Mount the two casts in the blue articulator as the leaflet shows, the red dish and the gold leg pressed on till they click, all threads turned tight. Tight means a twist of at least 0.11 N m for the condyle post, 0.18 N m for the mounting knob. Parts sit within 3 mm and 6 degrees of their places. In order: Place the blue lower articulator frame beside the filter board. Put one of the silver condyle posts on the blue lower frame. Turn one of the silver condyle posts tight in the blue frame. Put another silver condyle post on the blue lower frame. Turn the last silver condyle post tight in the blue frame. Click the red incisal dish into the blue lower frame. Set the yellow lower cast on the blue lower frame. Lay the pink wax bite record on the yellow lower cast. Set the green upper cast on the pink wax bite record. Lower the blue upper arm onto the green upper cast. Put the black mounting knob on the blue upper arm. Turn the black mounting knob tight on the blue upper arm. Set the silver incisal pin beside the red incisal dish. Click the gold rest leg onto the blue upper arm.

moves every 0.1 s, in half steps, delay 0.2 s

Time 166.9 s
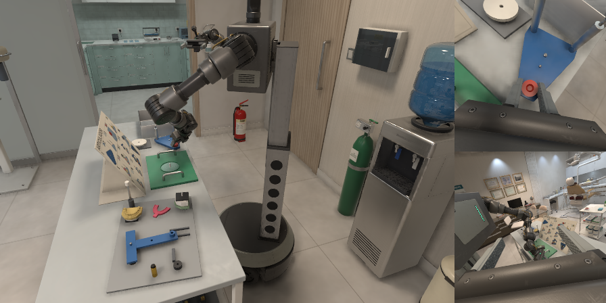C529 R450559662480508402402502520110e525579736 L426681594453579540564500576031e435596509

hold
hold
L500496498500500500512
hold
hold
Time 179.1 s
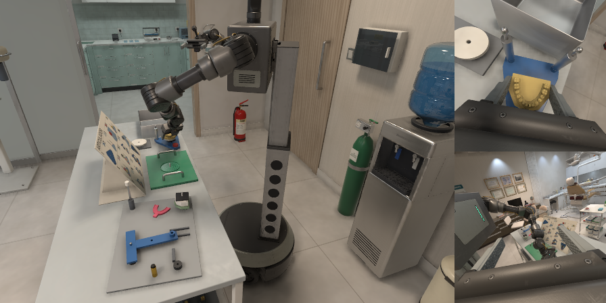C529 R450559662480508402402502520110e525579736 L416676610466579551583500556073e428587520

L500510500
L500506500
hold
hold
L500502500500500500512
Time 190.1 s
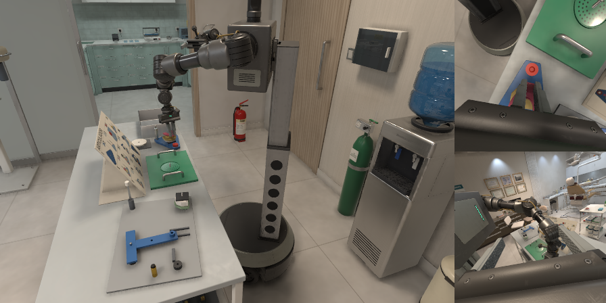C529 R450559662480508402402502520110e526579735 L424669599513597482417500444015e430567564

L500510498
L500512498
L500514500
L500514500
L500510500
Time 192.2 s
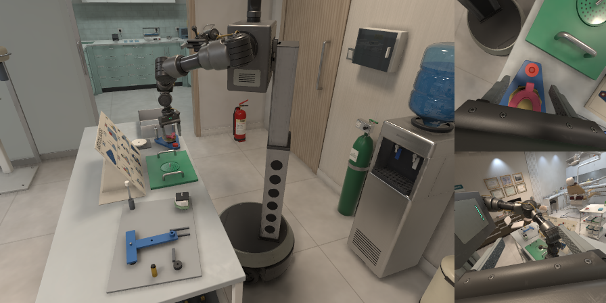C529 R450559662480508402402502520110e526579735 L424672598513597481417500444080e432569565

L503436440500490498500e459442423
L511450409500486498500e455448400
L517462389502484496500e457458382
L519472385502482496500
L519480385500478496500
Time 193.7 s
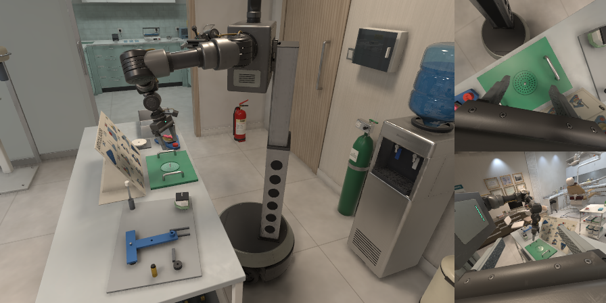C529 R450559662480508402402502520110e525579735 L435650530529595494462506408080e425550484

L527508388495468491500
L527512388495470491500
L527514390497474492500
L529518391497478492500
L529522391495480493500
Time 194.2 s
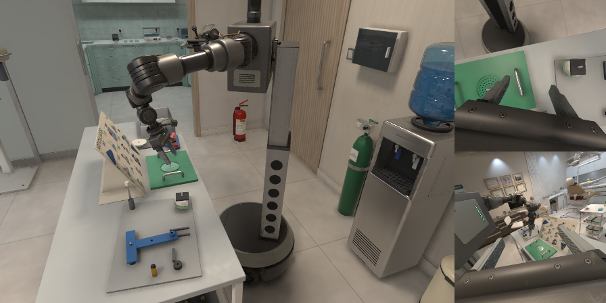C529 R450559662480508402402502520110e525579735 L441651505537593500489505401080e441551460

L530530397494484495500
L532536401496486496500e540504468
L531540421498490496500e533510478
L527542443498492498500
L522544468
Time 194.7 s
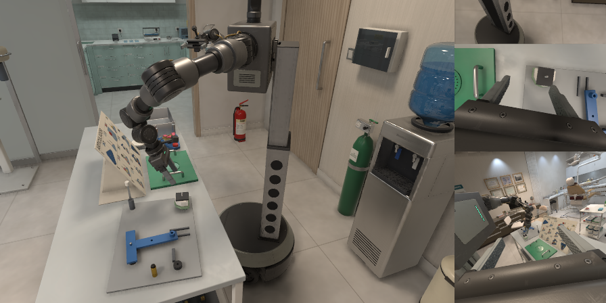C529 R450559662480508402402502520110e525579735 L450658475543590505509501400080e455552447

L517538488498498500500
L510522499
hold
L500500500
hold
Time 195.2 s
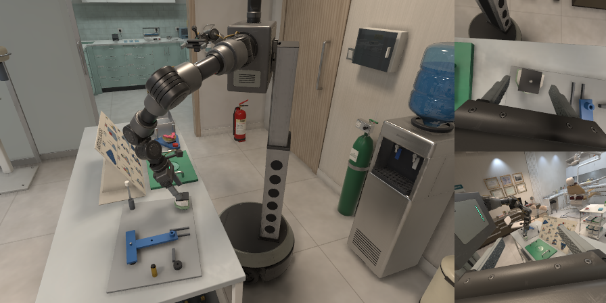C529 R450559662480508402402502520110e525580735 L455668467544590506513500401080e458557446

hold
L504514500500498500500
L508528499
L512538499
L516540500
L514536502
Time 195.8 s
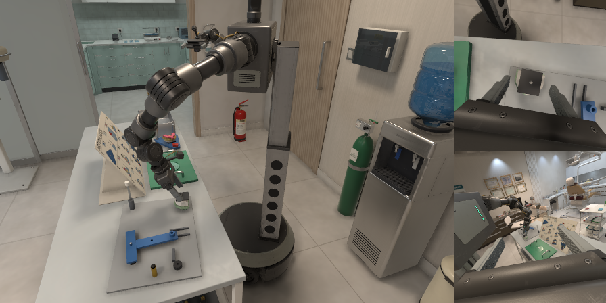C529 R450559662480508402402502520110e525580735 L455670467544590506514500401080e458558446

L510526501
L506514501
hold
hold
hold
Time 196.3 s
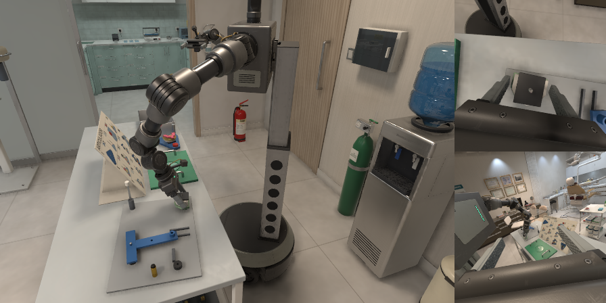C529 R450559662480508402402502520110e525580735 L458678467544590507514500401080e457563448

L500500500500500500460
L500500500500500500460
L500500500500500500460
L500500500500500500460
L500500500500500500490
L500500500500500500490
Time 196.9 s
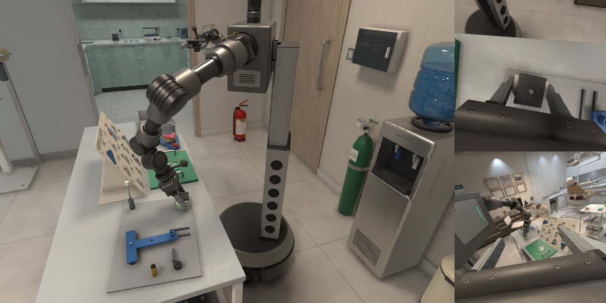C529 R450559662480508402402502520110e525580735 L458679467544590507514500401063e457563448

L500488500500500500490
L500466500
L498452502500508500500e518478482
L494448503500522500500
L489452509500532500500
L480456516500538500500
L475462523498540498500
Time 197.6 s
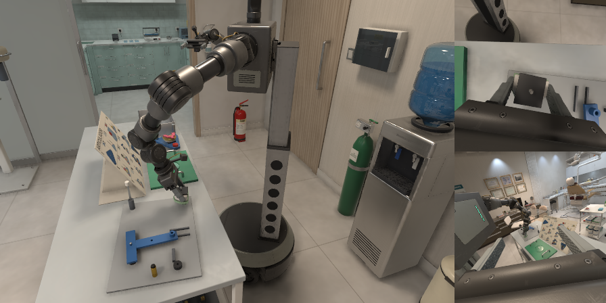C529 R450559661480508402402502520110e525580735 L458671467544590504508500400063e459559445

L473466527498540498500
L472470531500538500500e458488531
L470474531500538500500e456484535
L470476533500538500500e455488537
L470478535500540500500e457492539
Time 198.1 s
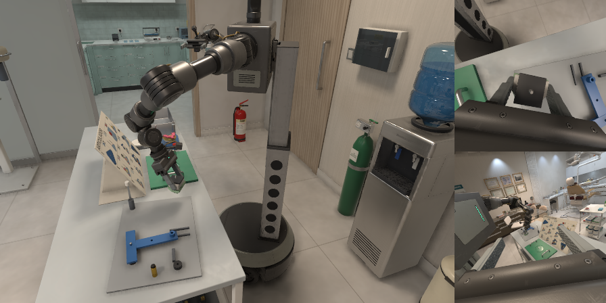C529 R450559662480508402402502520110e525580735 L452661473542590488473500404063e452556450

L470478537500540500500
L470480537500538500500
L471482539500538500500
L471484541500538500500e456486553
L471484541500540500500e455484557
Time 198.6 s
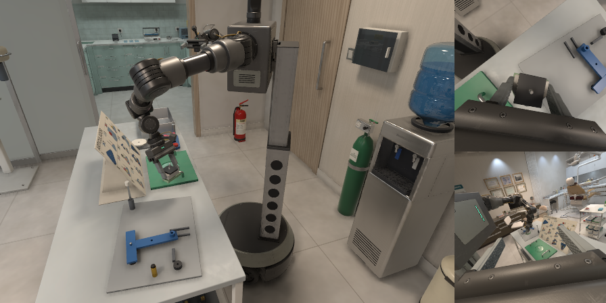C529 R450559662480508402402502520110e525580735 L444656481536590475442500418063e441553460

L471484541500540500500e457478559
L473486543500538500500e458480564
L471486543500538500500e463480562
L473488543500540500500
L473488543500540500500
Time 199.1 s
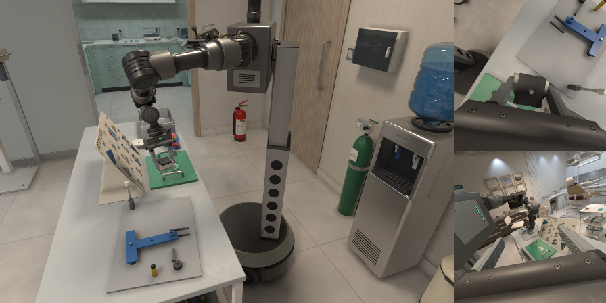C529 R450559662480508402402502520110e525580735 L436652492525590464418500443063e430549474

L475488545500538500500e473486559
L475488545500538500500e470476571
L476490548500538500500e476478566
L476490548500540500500e479488560
L476490548500540500500
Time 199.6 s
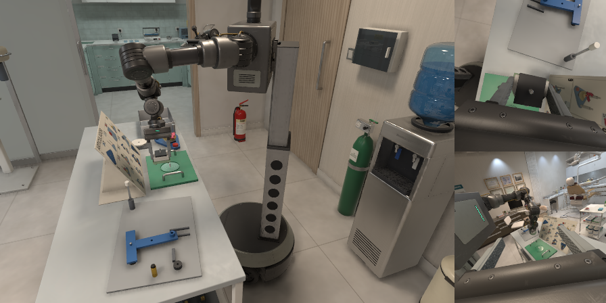C529 R450559661480508402402502520110e525580735 L430649503511590458403500475063e423545490

L476492548500538500500
L478492550500538500500
L480494550500540500500
L480492552500540502500
L480494552500538502500
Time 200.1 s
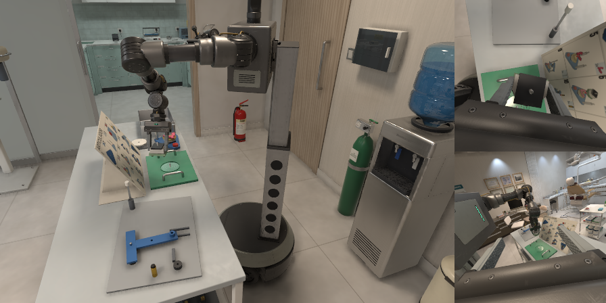C529 R450559662480508402402502520110e525580735 L424647514498590456400500506063e419543504

L482494552500538500500
L482496550500538500500
L482494552500540500500e497492546
L484496553500540500500e499488544
Re500502500 L486496553502538500500e500492538
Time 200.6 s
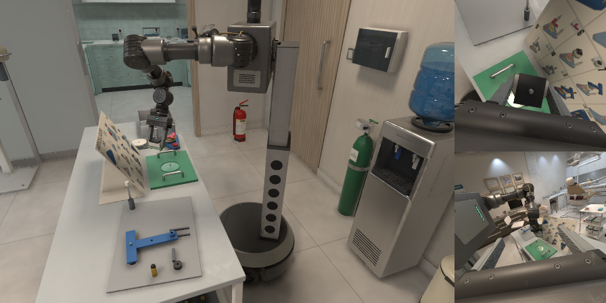C529 R450559662480508402402502520110e525580735 L418646529481590460410500543063e417542516

L488496555502538500500
L488494555500538500500
L490500553500540500500
L490498555500540500500
L490498555500538500500
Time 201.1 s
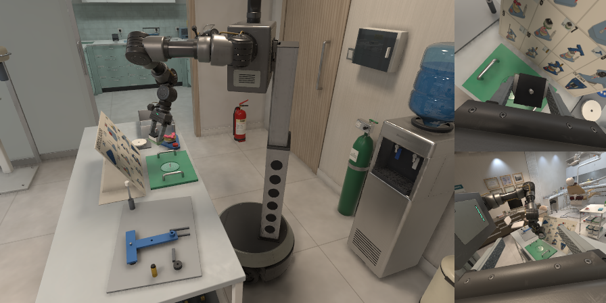C529 R450559662480508402402502520110e525580735 L415645543469590469430500571063e417541526

L492500555500538502500
L494500556502540500500
L495500558502540500500
L494500556500538500500
L496502556500538500500
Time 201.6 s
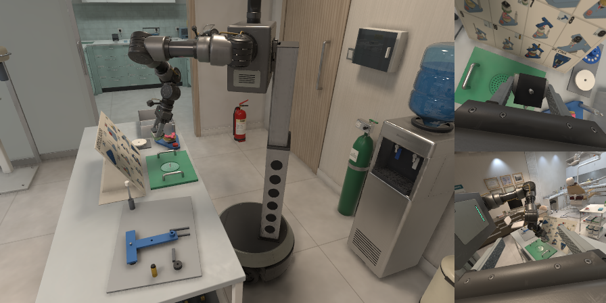C529 R450559662480508402402502520110e525580735 L412645556460590480456500590063e418541532

L498502556500538500500
L500502556502540500500
Re500498500 L502502557502540500500e500514498
L502504555502538500500e500526486
L502506555500538500500e499528490
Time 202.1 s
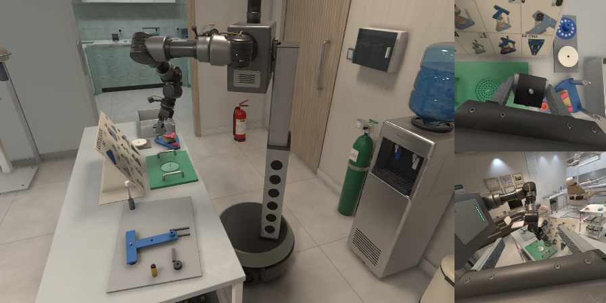C529 R450559662480508402402502520110e525580735 L411646572456590497493500600063e418542536

L502506555500540500500
L506508557500540500500
L506506557502540500500
L510510555502540500500
L508510553502540500500
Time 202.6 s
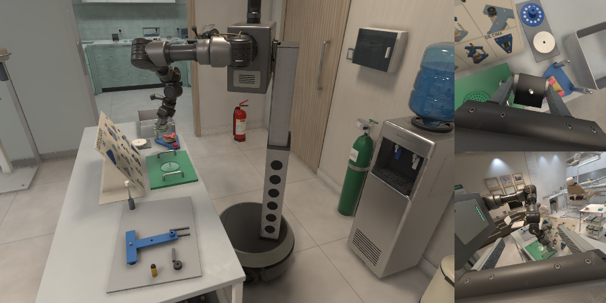C529 R450559662480508402402502520110e525580735 L411648586458590512527500596063e418547535

L510514553500538500500
L510518552500538500500
L512520550500540500500e503510512
L513524546502540500500e503514508
L514530540502538500500e504524504
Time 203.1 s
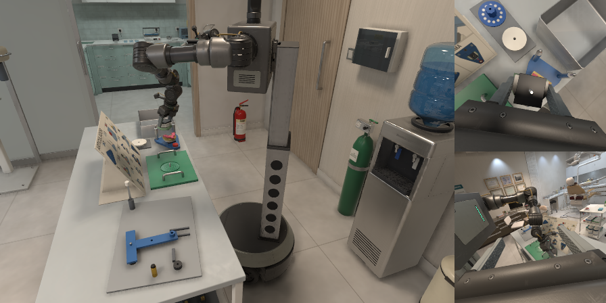C529 R450559662480508402402502520110e525580735 L414651599463590524556500583063e419551536

L511534525502532500500e504536496
L507534513500522500500e503538488
L502526502500512500500e504534486
L502514500
hold
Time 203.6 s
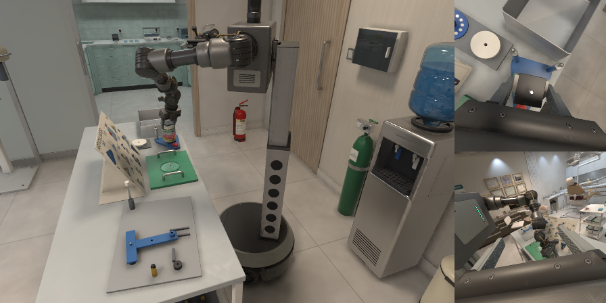C529 R450559662480508402402502520110e525580735 L416660609473590535580500560063e420558537

L500498500
hold
hold
L500500500
L500504502500502500500
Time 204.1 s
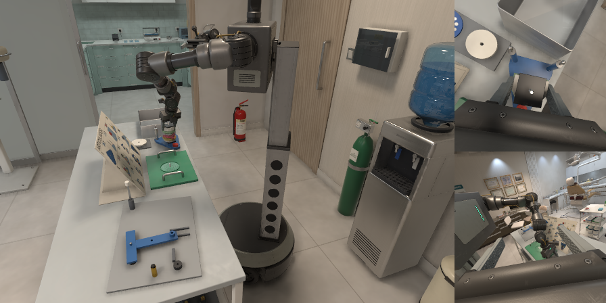C529 R450559662480508402402502520110e525579735 L416662609474590536581500559063e420560536

L502510502
L502512500
L502514498
L500512498
L500508500
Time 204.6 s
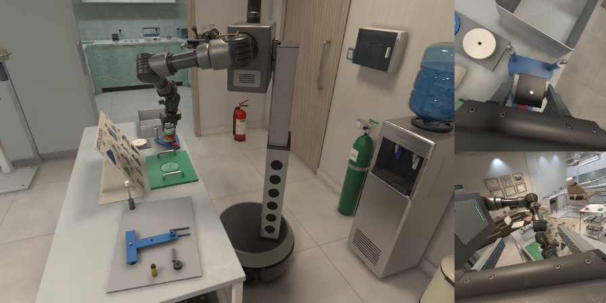C529 R450559662480508402402502520110e525579735 L416664609474590536581500558063e420562537

hold
hold
hold
L500502500500500500511
hold
hold
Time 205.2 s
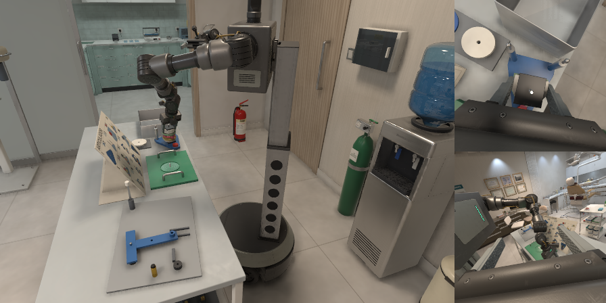C529 R450559662480508402402502520110e525579735 L417665609474590535581500558063e421563537

hold
hold
hold
L502488496
L507468489
L510448479
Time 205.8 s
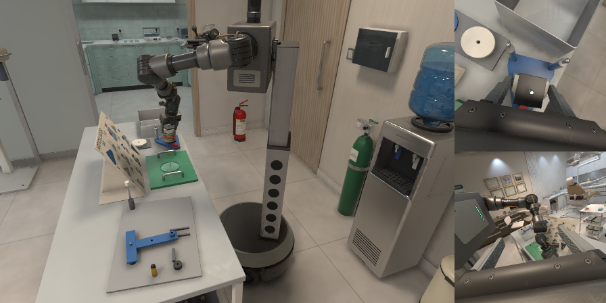C529 R450559662480508402402502520110e525579735 L416666609474590535581500558074e421563537

L512436465500498500500
L506436444500496500500
L499444419500496500500e490446426
L493454401498494500500
L490466390498492500500
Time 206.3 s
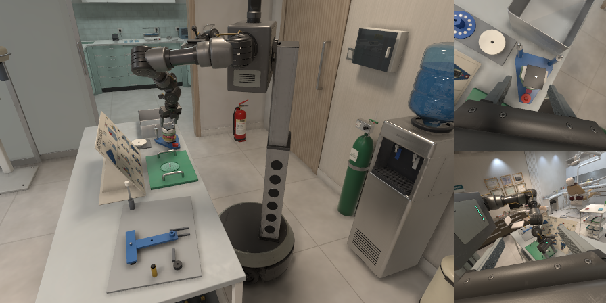C529 R450559662480507402402502520110e525579735 L419652600473590535580500559074e418554529

L491476388498490500500e511484389
L493482384498488502500e520500379
L493486386498484502500
L495490385498482502500
L495492385498480502500e543508386
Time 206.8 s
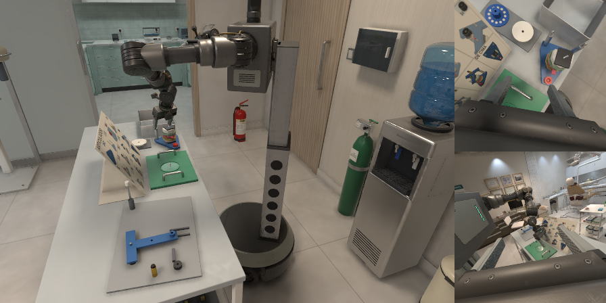C529 R450559662480507402402502520110e525579735 L416644572470590532575502566074e419546503

L499496383496476504500e547514391
L500498381498472504500e554506398
L502496381497470506500
L503500384497468506500e565512407
L506500382497466508500e577522404
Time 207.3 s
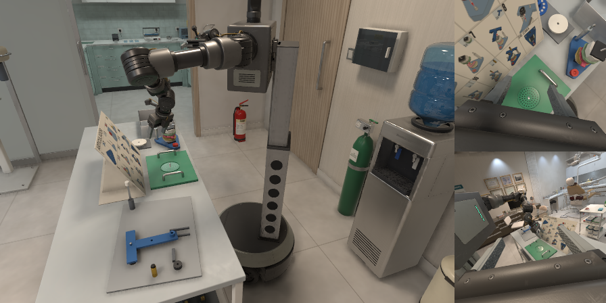C529 R450559662480508402402502520110e525579735 L416642542462590523560505580074e430547474

L508504380499464508500e587518407
L510504380499464510500e590510416
L512506383501464512500e597506423
L511506385501464512500
L513508385503464512500
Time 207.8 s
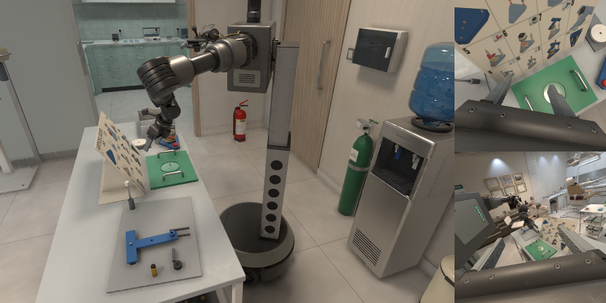C529 R450559662480508402402502520110e525579735 L417643515452587510535509593074e451551450

L515508383502464514500
L519510383502466514500
L521512384502468514500
L523512386504472517500
L523514386504474517500
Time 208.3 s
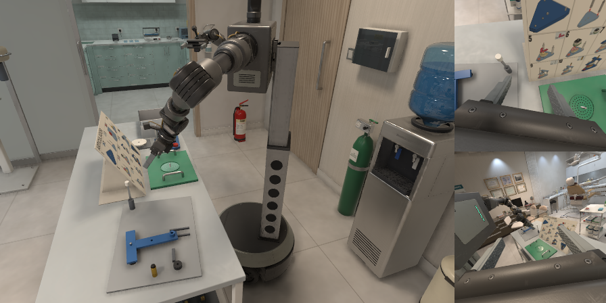C529 R450559662480508402402502520110e525580735 L421645482441580493500509600074e478551434

L525516386502476514500
L525520388503478512500
L526524392503482510500
L528526393503484510500
L528530395503488510500e498498498
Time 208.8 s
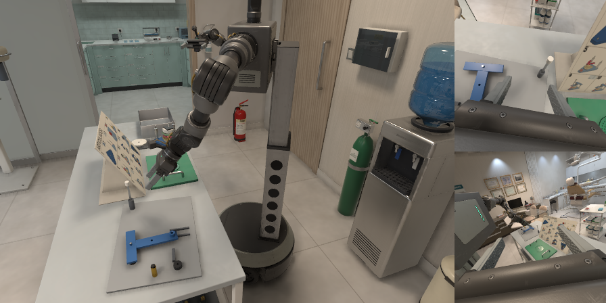C529 R450559662480508402402502520110e525580735 L428650453435573481478505597074e493548429

L528534397501490508500e488506501
L524542398501492506500e479518506
L521550404502492504500e475532507
L511552419e470544513
L501552440500496502500e472550513
